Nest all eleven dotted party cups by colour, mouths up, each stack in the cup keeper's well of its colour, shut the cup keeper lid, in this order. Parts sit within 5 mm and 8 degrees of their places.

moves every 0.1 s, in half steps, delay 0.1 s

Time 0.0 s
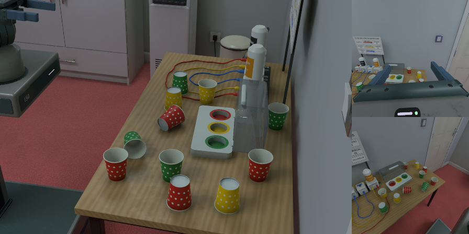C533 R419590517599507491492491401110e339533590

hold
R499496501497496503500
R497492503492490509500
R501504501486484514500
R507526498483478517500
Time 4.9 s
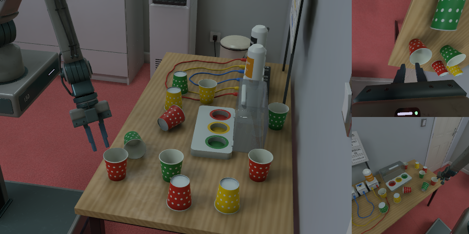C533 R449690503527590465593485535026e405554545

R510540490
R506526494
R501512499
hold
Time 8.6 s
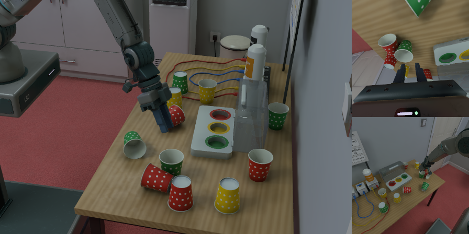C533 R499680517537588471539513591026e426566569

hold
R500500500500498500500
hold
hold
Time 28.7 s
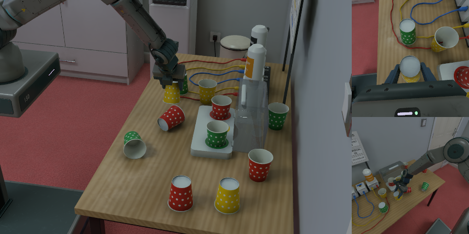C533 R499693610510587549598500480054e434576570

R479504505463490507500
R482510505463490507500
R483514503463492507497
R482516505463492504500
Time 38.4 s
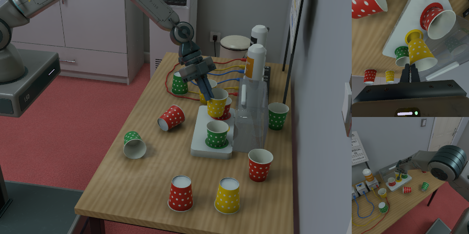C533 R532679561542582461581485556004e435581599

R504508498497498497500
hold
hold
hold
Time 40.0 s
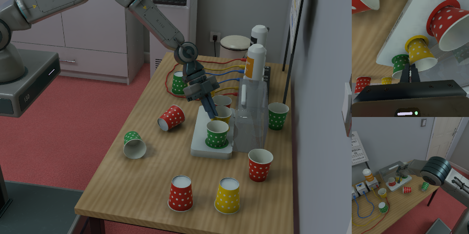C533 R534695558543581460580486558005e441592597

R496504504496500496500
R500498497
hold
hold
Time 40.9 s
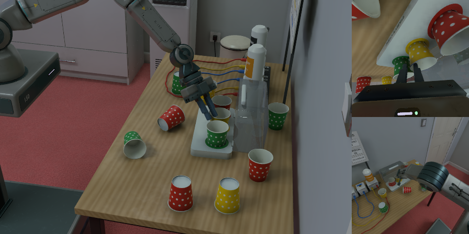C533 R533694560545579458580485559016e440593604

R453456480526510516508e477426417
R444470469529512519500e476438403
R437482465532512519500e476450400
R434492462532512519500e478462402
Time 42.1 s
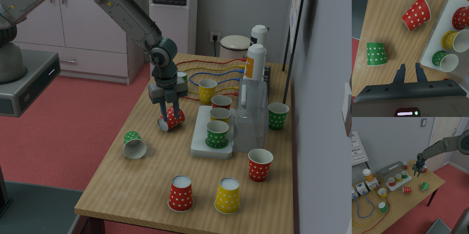C533 R497685539509599509595489529027e425570551

R437512459534510513500
R435514458534510513500
R435516458536510512500
R437516459536510509500
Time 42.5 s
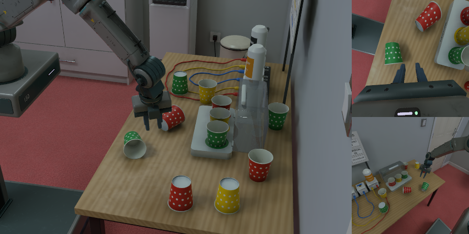C533 R482687529500593536598493518027e418576531

R437516459536510509500
R435518461536508509500
R438520460536508509500
R450522469528506508500
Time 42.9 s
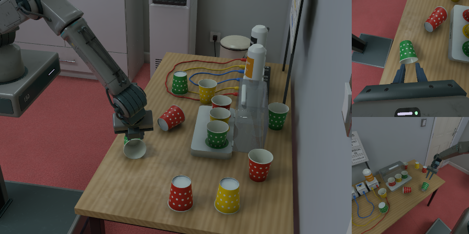C533 R470690521498582557599496511027e413583520

R464520480521504504500
R480512492511502503500
R493504496504502501500
R500500500
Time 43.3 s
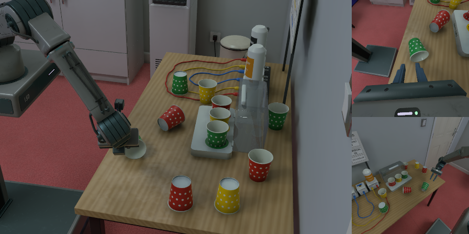C533 R462694516497572569600498506027e409591511

hold
R500500503
R500510514500498500500
R501522525500496500500
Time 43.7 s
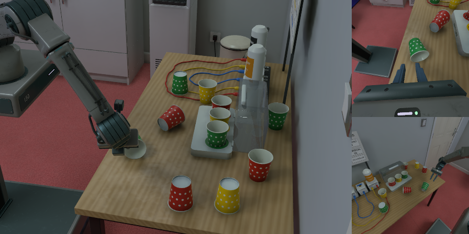C533 R462695517497572570600498506027e409592511

R502532532
R501536534500498500500e507514498
R499540535
R497538533
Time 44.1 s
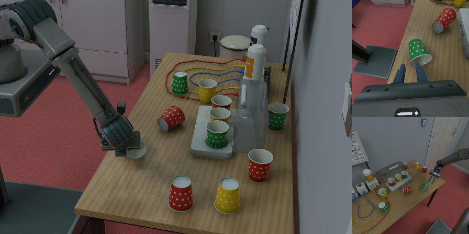C533 R462701523496572570600498508027e411594512

R499530527
R500520517
R500510508
hold
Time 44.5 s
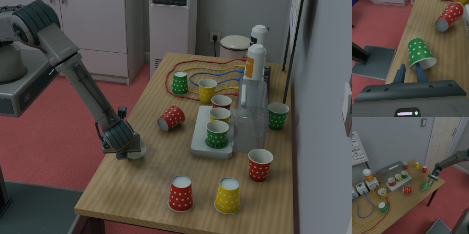C533 R462707528496572570600498508027e413596512

hold
R499500499500500500473
hold
hold
hold
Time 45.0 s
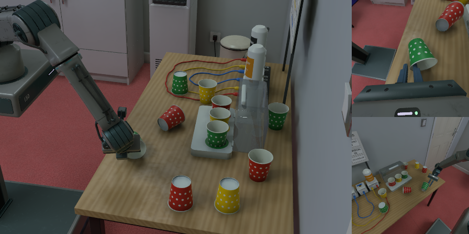C533 R462707528496572570600498508004e413596512

hold
hold
R503472500493498499500
R507444498486494498500
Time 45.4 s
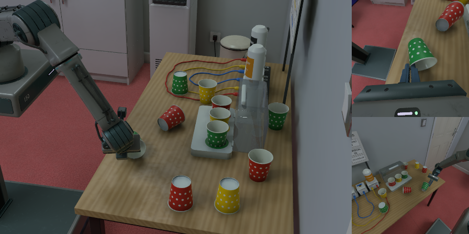C533 R462707528496572569600498508004e413596512

R520432500477490495500
R535440501470486494500
R548448502467484491500
R555454503466484490500
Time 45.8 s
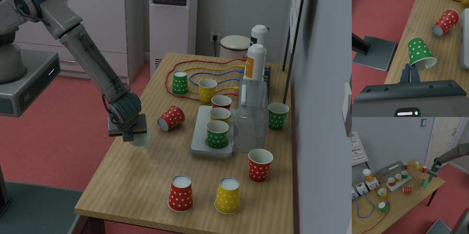C533 R467694528494583555598496517004e413583520

R560458504466486487500
R562462504466484487500
R562464507467484485500
R564466506466484484500
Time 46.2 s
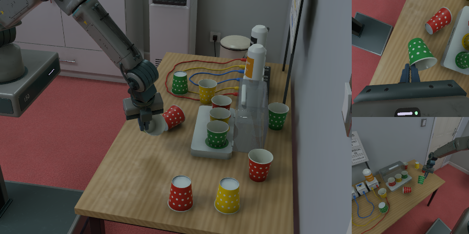C533 R480685529497595532595492530004e417573533

R564468506467484482500
R565468507468484481500
R565470507470484482500
R565470507471484481500
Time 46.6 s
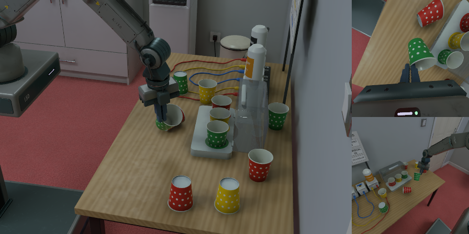C533 R493678531508599509590489543004e420568545

R567472508471482478500
R567472508471482478500
R565474510471482478500
R567478508473482477500
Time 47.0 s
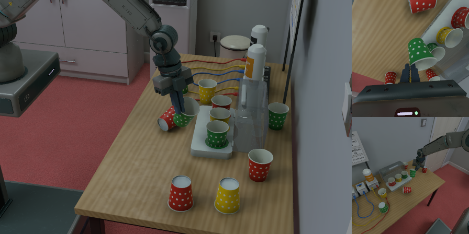C533 R507673532523597491581486557004e423566555

R568484510474482475500
R568488510474482475500
R570496511475482474500
R567504511477482475500
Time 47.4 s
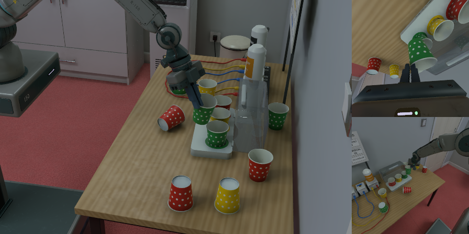C533 R522670534542588477570485570004e426567565

R551514510481484479500
R534518508485488483500
R516512504
hold
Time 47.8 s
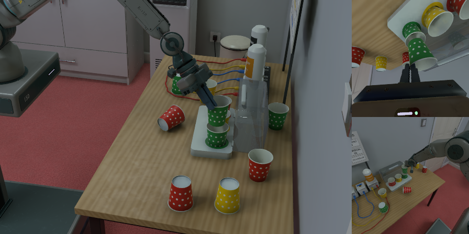C533 R532672536556578472560485579004e431572573

hold
R499502499
hold
hold
R500518500
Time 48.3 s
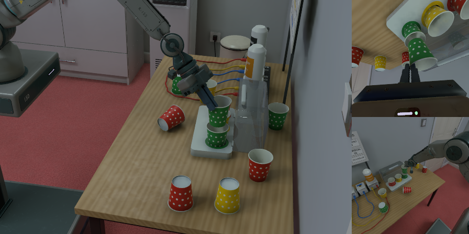C533 R532673536556578472560485579004e432572574

R503536500501500499500
R503550500
R501554499
R500558500
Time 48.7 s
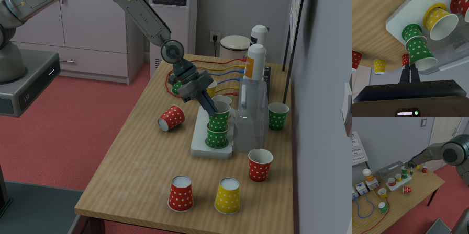C533 R532681536557578472560484578004e436578574

R501556501
R501544501
R500528500500500500512
hold
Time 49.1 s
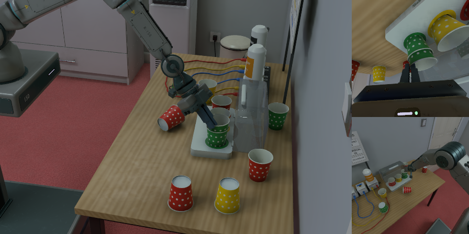C533 R533690536557577472560484579004e439584576

R499504499
hold
hold
hold
R493472499499500499500
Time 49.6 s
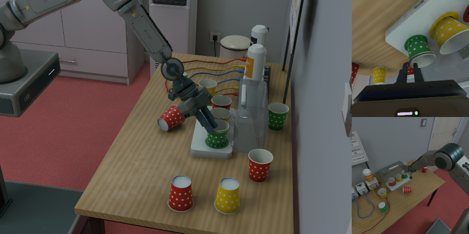C533 R532692536557578472560484578016e440585576

R486444495497500500525
R487436476493498499500
R490452452491498497540
R497474425489498497535
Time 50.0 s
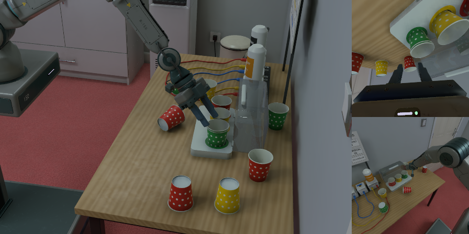C533 R530682533558576470559487580055e436578576

R500486404487496496511
R503498395486496495500
R506506392486498495500
R506512395486498495500
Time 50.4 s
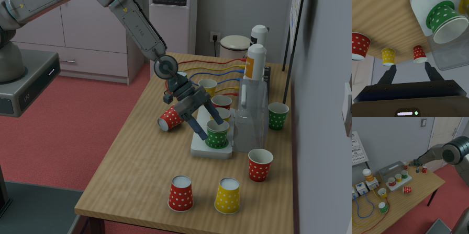C533 R531680510561570464557493582078e436581564

R506516395486498495500
R505520397486498492500
R505524402487498493500e512558456
R504526421490498496500
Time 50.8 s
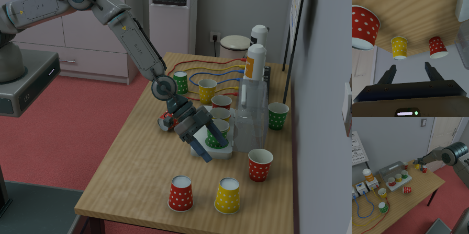C533 R532684490564564459556498583078e438589556

R503524442
R501514470497500497500
hold
hold
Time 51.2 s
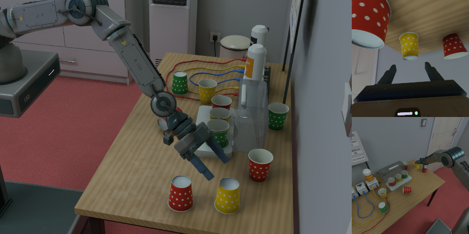C533 R533688480566562457555500584078e439597548

R501498501
R501502499500500500497
R508512494
R517526488500500500497
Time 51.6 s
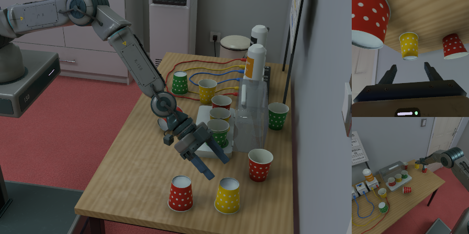C533 R534689480566561457555500584075e439599548

R521538484
R524542481500500500497
R526542484
R524542484500500500497
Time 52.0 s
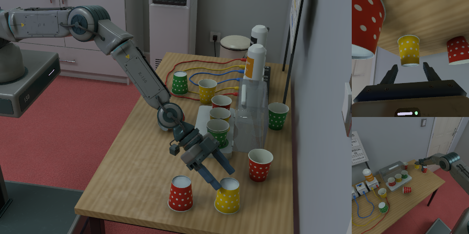C533 R538696477566562457555500584069e440607544

R518534490
R511522491500500500497
hold
R501502499500500500497
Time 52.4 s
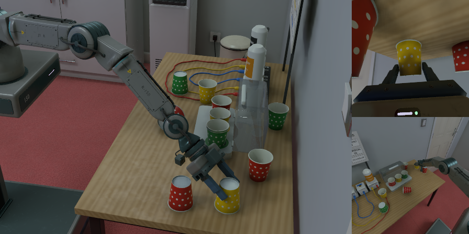C533 R542703475566562457555500584063e440618539

R500498500
R500500500500500500497
hold
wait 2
R500500500500500500497
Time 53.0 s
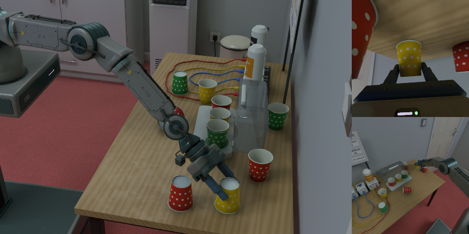C533 R542703475566562457555500584058e439619539

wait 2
R497474500503504503500
R494450503506508508497
R486446514510512515500
R477464527516518521500
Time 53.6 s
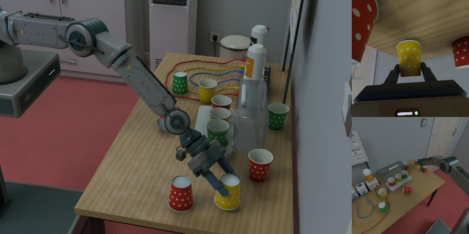C533 R541697475563564456557500582056e438614538

R471476533520520522500
R468484539522520524497
R464490540523522525500
R464496543523522522500
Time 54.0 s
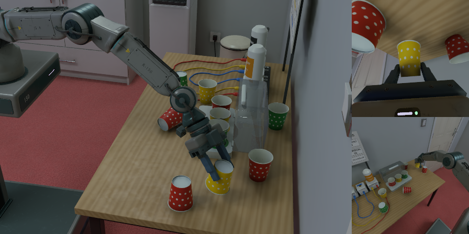C533 R535691481546579458568500573055e437605539

R466498545525522521500
R464502543525522521500
R464504543526522519497
R464504546526520519500
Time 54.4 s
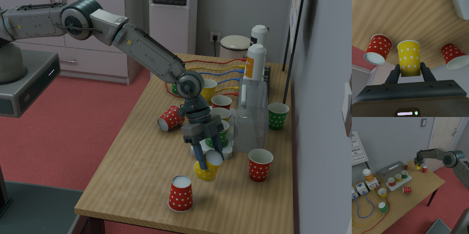C533 R528691491526591467579500562054e437602540

R464504546527520518500
R466506545529522516500
R464508543529522516500
R464508543529520513500
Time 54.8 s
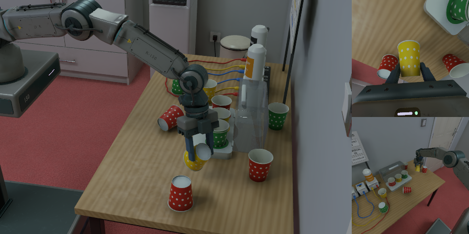C533 R520691500510598483587500549052e437603539

R466508545530520512497
R467508543530522512500
R467512543530522512500
R466512545530520509500
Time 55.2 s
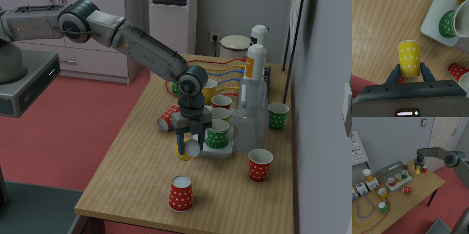C533 R513693510499600504594500534052e435604537

R466514545531520508500
R467514543531522508500
R469518545531522505500
R470520543533520503500
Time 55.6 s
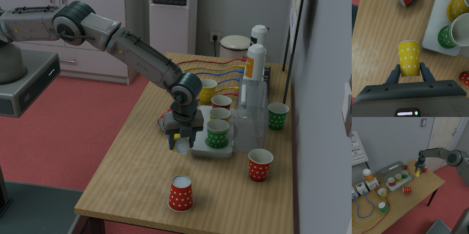C533 R506696519495596526598500519051e433603532

R470522540533520503500e474508461
R471526539531520502500e474510458
R471528539531520499500
R473530537531520499500
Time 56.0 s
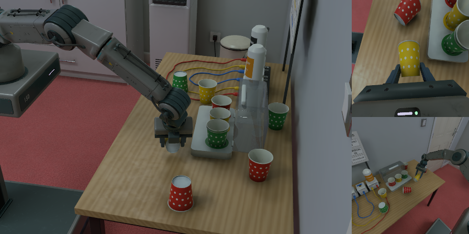C533 R499700528498588548600500504051e428604524

R475536535532522498500
R480536530531520496500
R485528522524516498500
R492516514516510498527
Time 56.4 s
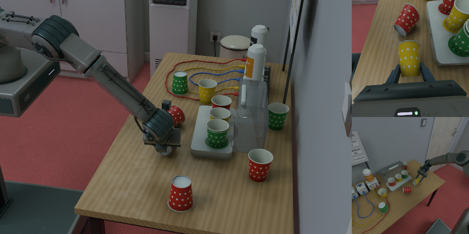C533 R494707535508574566599500488051e422609516

R496508507
hold
hold
hold
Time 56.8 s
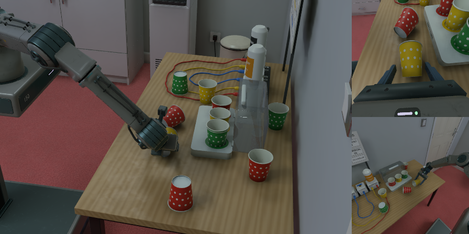C533 R493710537512570571599500484078e420612513

hold
R500490503490500502500
R503480506480500503500
R505474513472498504500
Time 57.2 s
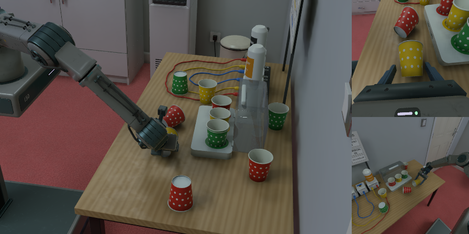C533 R493709537511571569599500484078e420610514

R505476515466496504500
R505474515462498505500
R503474517462498505500
R502474518462498505500
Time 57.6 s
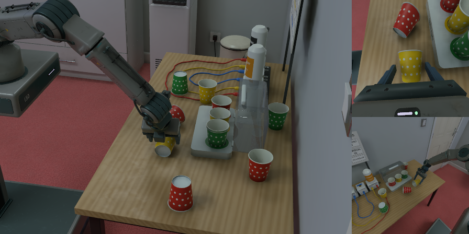C533 R494704540508586551599499485078e424595524

R500476517462498505500
R498476517462496505500
R496476518462496505500
R495478520462498505500
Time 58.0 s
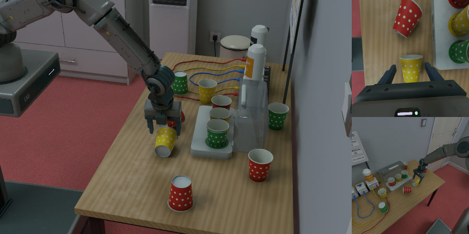C533 R494699544504597525599499488078e428581541

R493478521463498504500
R491480521463496504500e507468595
R489480520460496504488e505476599
R488484522460496504500e507484606
